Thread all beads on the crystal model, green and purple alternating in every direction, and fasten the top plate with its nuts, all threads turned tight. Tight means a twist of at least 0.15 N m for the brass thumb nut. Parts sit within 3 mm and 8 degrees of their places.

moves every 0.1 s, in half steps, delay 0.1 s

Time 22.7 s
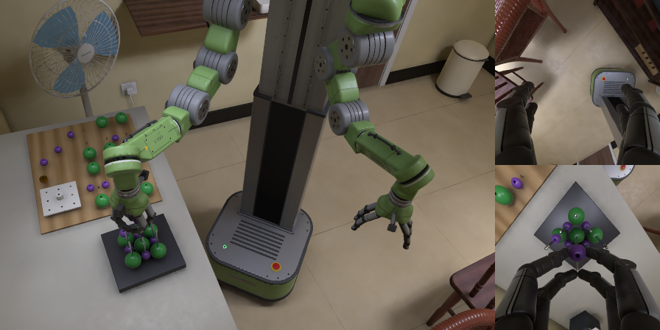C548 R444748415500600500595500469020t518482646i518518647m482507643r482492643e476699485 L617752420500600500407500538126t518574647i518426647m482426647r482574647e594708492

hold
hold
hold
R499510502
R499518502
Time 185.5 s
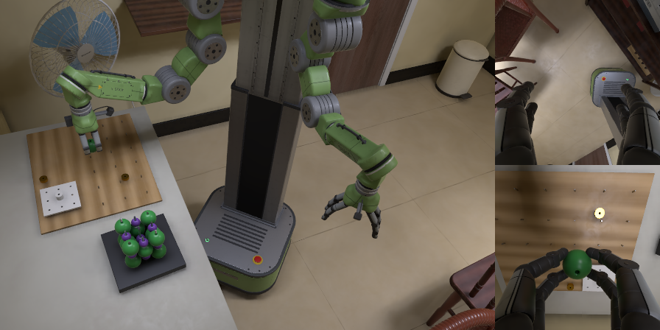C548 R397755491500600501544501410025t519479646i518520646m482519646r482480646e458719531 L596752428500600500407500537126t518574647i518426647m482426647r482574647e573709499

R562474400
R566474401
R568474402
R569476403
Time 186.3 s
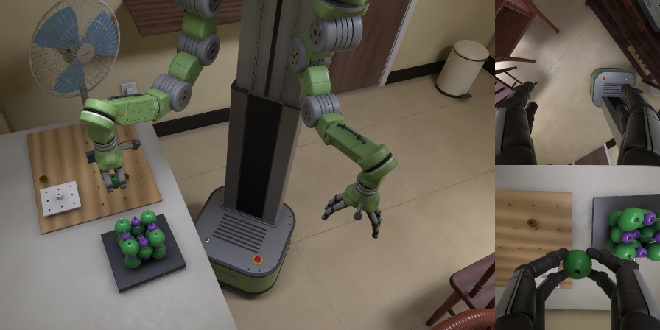C548 R425746448499600501544501410025t519479646i518520646m482519646r482480646e460711512 L596752428500600500407500537126t518574647i518426647m482426647r482574647e573709499

R569496403
R566500410
R558502420
R543500441
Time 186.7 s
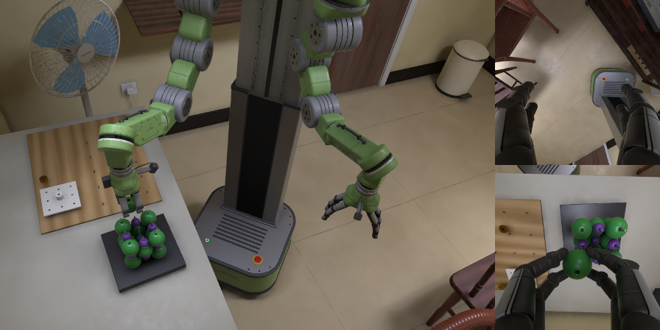C548 R440746427500600501544501410025t519479646i518520646m482519646r482480646e462709498 L596752428500600500407500537126t518574647i518426647m482426647r482574647e573709499

R527498462
R513498484498498499500
R504498497
R501498503498500499500
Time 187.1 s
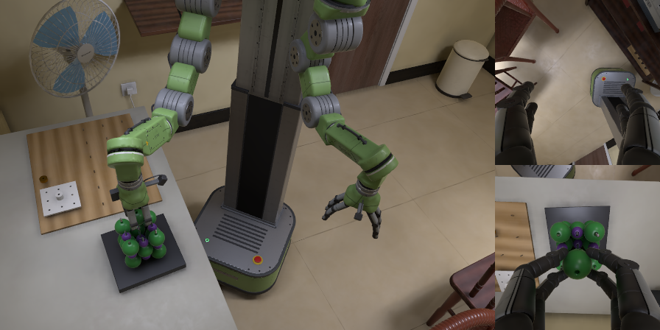C548 R445746420500600501545501411025t519479646i518520646m482519646r482480646e464707491 L597752428500600500407500537126t518574647i518426647m482426647r482574647e573709499

hold
R498502504
R499510502i501483494m501483494r501518493
R499518502i501483494m501483494r501518493
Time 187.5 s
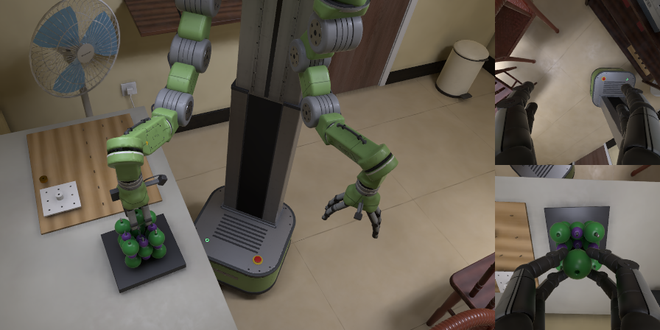C548 R445746420500600500545500411025t519479646i518520646m482519646r482480646e464707491 L596752429500600500407500537126t518574647i518426647m482426647r482574647e573709499

R499520502i501483494m501483494r501518493
R499516502t499511497i501483495m501483494r501517494
R499512502i501483495m501483494r501517494
R499514502i501483494m501483494r501517494
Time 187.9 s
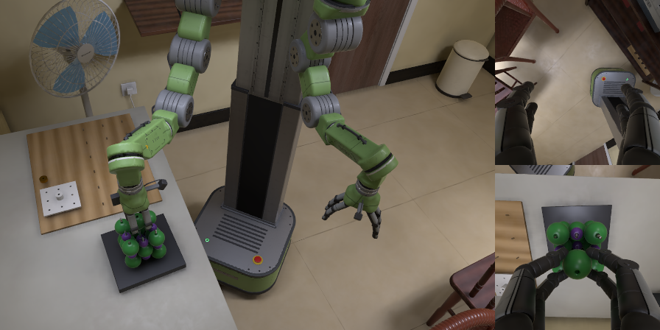C548 R445751419500600500545500411025t519479646i518520646m482520646r482480646e464709491 L596752428500600500407500537126t518574647i518426647m482426647r482574647e573709499

R498518504t499511496i501483494m501483494r501517494
R500520504i501483494m501483494r501517494
R501518503i501483494m501483494r501517494
R501514503t499508497i501487496m501487496r501513496
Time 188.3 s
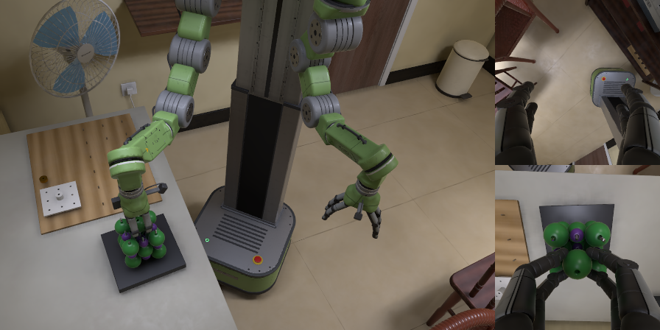C548 R445755420500600500545500411025t519479646i518520646m482520646r482480646e465710492 L596752428500600500407500537126t518574647i518426647m482426647r482574647e573709499

R501510503t500503499i500496499m500496499r500505499
R500508504t500499500i500501500m500501500r500499500
Rt500499500i500501500m500501500r500499500
Rt500498500i500501500m500501500r500499500
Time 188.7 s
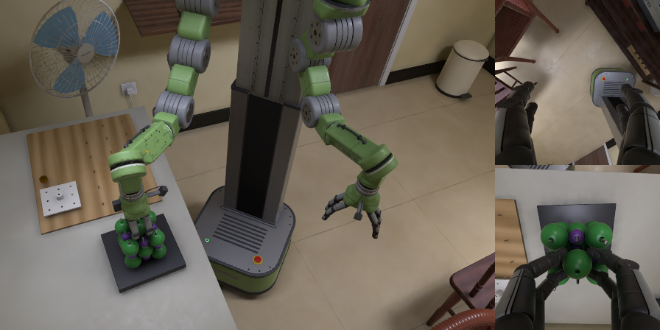C548 R445757420500600500545500411028t519478646i518522646m482521646r482478646e465711493 L596752428500600500407500537126t518574647i518426647m482426647r482574647e573709499

R499498502t500498500i500502500m500502500r500498500
Rt500495500i500505500m500505500r500495500
Rt500495500i500506500m500506500r500494500
Ri500504500r500496500
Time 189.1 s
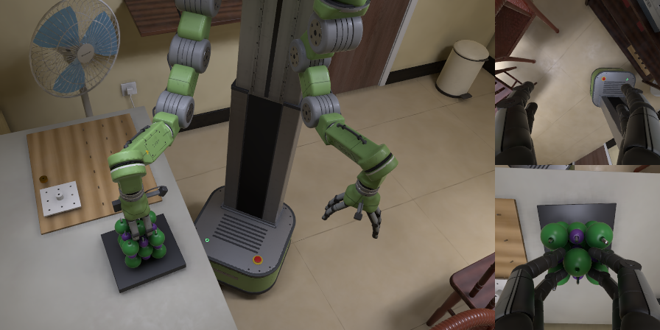C548 R445757420500600500545500411036t519474646i518525647m482525647r482475646e465711493 L596752428500600500407500537126t518574647i518426647m482426647r482574647e573709499

Rt500499500m500502500
R501496503
R501474503
R498448504t499498500i500502500m500502500r500498500
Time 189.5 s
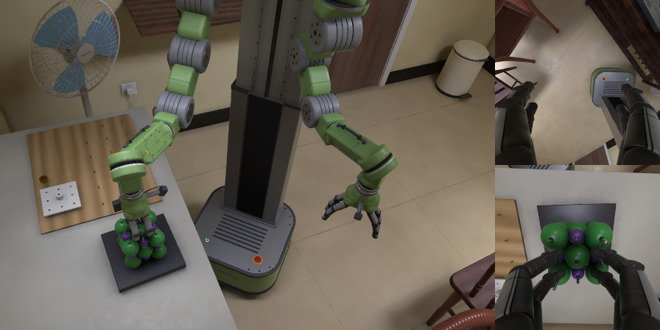C548 R445756420500600500545500411041t519472646i518528647m482528647r482472646e465711493 L596752428500600500407500537126t518574647i518426647m482426647r482574647e573709499

R485446510t499493500i500508500m500508500r500492500
R468458522t500487500i500513500m500513500r500487500
R448476534t500484500i500516500m500517500r500483500
R434492544t500483500i500518500m500518500r500482500
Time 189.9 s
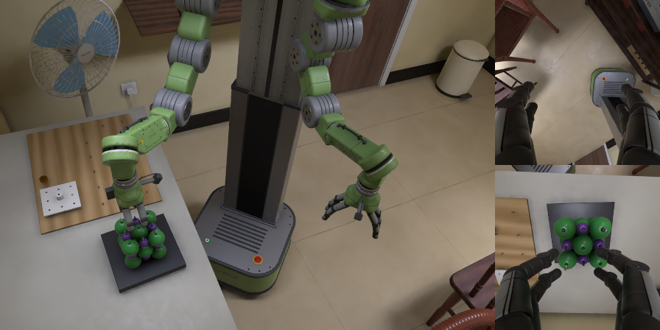C548 R440746422500600499545500411059t518462647i518537647m482537647r482463647e463708492 L597752428500600500407500537126t518574647i518426647m482426647r482574647e573709499

R425502548500502500500t500483500i500518500m500518500r500482500
R424504550t500484500i500518500m500518500r500482500
R426508549502502501500t500483500i500518500m500518500r500482500
R425512548502502501500t500486500i500515499m500515499r500486499
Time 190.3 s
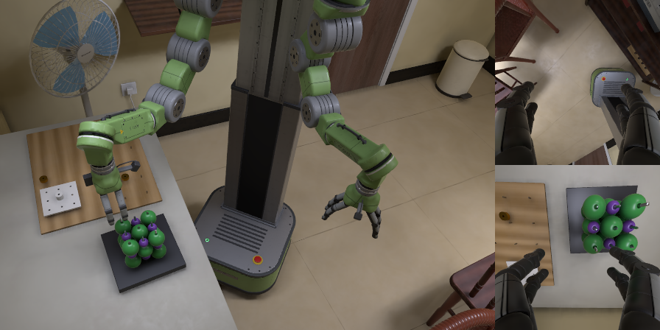C548 R424747432500600499544499410104t518440647i518560647m482560647r482440647e457710498 L596752429500600500407500537126t518574647i518426647m482426647r482574647e573709499

R427520547500502500500
R428526546500502500500t500496500r500496500
R431530545t500499500i500501500m500501500
R430532547499502502500
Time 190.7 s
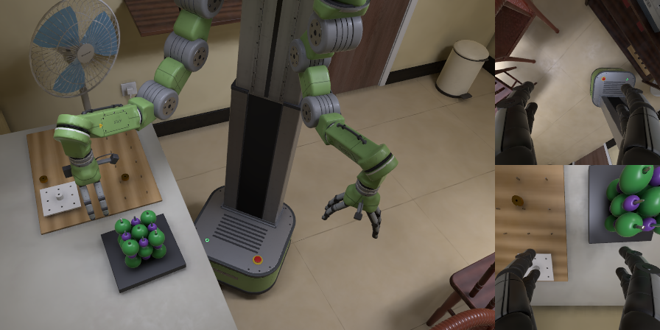C548 R408752442501600500543499410126t518428647i518571646m482571646r482428646e451711502 L596752429500600500407500537126t518574647i518426647m482426647r482574647e573709499

R431534545499502502500
R433534546
R433534546502502501500
R431534545
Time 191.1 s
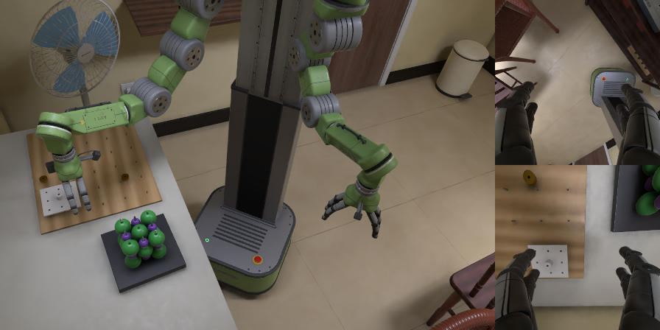C548 R393760451501600500542500409126t518428647i518572646m482572647r482428647e445712506 L596752429500600500407500537126t518574647i518426647m482426647r482574647e573709499

R435534542499502502500
R436534543
R445530536499502502500
R457528529
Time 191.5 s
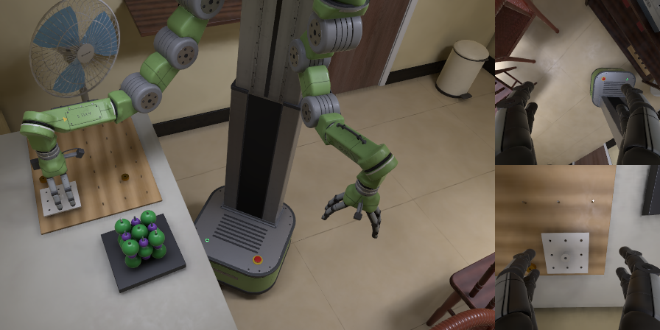C548 R378768460501600500541500409126t518428647i518572647m482572647r482428647e438711509 L596752429500600500407500537126t518574647i518426647m482426647r482574647e573709499

R473526522
R484520512
R493510505
hold
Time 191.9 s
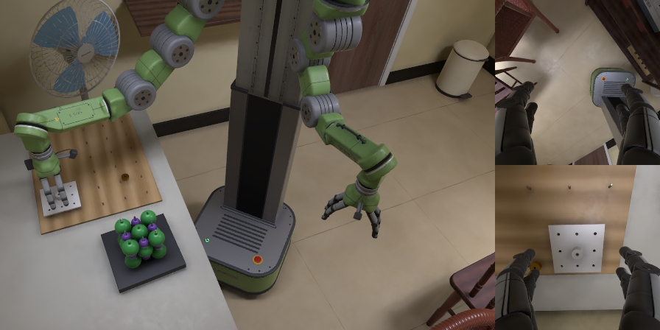C548 R372773464501600500540500408126t518428647i518572647m482572647r482428647e434709510 L596751429500600500407500537126t518574647i518426647m482426647r482574647e573709499

R504500502
hold
hold
hold
hold
